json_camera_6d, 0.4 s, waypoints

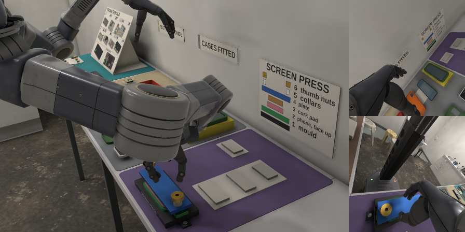R -16 145 891, 9 89 44, -97 -3 24, 40, tips 15 19 125, 23 74 126, 6 74 125, -10 40 66, -21 39 60. L -67 -261 1220, 9 90 44, -99 14 -8, 96, tips 15 12 123, 21 -106 124, 4 -106 125, -13 -107 122, -28 -104 102. Base. Camera 610, -9 -89 -44
{"right": {"position": [-0.016, 0.145, 0.891], "rotation": [-0.230, 0.450, -0.863, -0.969, -0.028, 0.244], "gripper": 0.040, "thumb": [0.015, 0.019, 0.125], "index": [0.023, 0.074, 0.126], "middle": [0.006, 0.074, 0.125], "ring": [-0.010, 0.040, 0.066], "little": [-0.021, 0.039, 0.060]}, "left": {"position": [-0.067, -0.261, 1.220], "rotation": [0.137, 0.422, -0.896, -0.986, 0.141, -0.084], "gripper": 0.096, "thumb": [0.015, 0.012, 0.123], "index": [0.021, -0.106, 0.124], "middle": [0.004, -0.106, 0.125], "ring": [-0.013, -0.107, 0.122], "little": [-0.028, -0.104, 0.102]}, "base": [0.000, 0.000, 0.000]}

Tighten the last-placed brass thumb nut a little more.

{"right": {"position": [-0.055, 0.114, 0.961], "rotation": [0.516, 0.338, -0.787, -0.852, 0.295, -0.432], "gripper": 0.040, "thumb": [0.015, 0.019, 0.124], "index": [0.023, 0.074, 0.126], "middle": [0.006, 0.074, 0.125], "ring": [-0.010, 0.040, 0.066], "little": [-0.021, 0.039, 0.060]}, "left": {"position": [-0.068, -0.261, 1.221], "rotation": [0.136, 0.422, -0.896, -0.986, 0.142, -0.083], "gripper": 0.096, "thumb": [0.015, 0.012, 0.123], "index": [0.021, -0.106, 0.124], "middle": [0.004, -0.106, 0.125], "ring": [-0.013, -0.107, 0.122], "little": [-0.028, -0.104, 0.102]}, "base": [0.000, 0.000, 0.000]}
